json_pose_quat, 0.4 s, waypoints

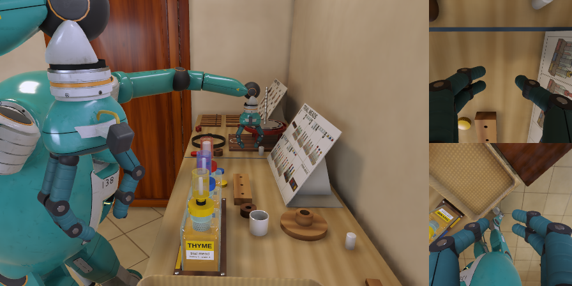R 302 -432 337, 1 -1 -100, -64 -77 0, 32, tips 0 -25 145, 12 24 146, -12 24 146. L 561 501 94, 0 0 -100, 100 -6 0, 41, tips 0 30 146, 12 -29 147, -12 -29 147. Base. Camera 449 -744 544, -3 94 -34, 100 3 0
{"right": {"position": [0.302, -0.432, 0.337], "rotation": [0.001, 0.940, -0.342, 0.004], "gripper": 0.032, "thumb": [0.000, -0.025, 0.145], "index": [0.012, 0.024, 0.146], "middle": [-0.012, 0.024, 0.146]}, "left": {"position": [0.561, 0.501, 0.094], "rotation": [0.001, 0.726, 0.687, 0.001], "gripper": 0.041, "thumb": [0.000, 0.030, 0.146], "index": [0.012, -0.029, 0.147], "middle": [-0.012, -0.029, 0.147]}, "base": [0.000, 0.000, 0.000]}

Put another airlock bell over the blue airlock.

{"right": {"position": [0.302, -0.431, 0.337], "rotation": [0.005, 0.940, -0.341, 0.005], "gripper": 0.031, "thumb": [0.000, -0.024, 0.145], "middle": [-0.012, 0.024, 0.147]}, "left": {"position": [0.562, 0.503, 0.093], "rotation": [0.001, 0.726, 0.687, -0.001]}, "base": [0.038, 0.053, 0.005]}
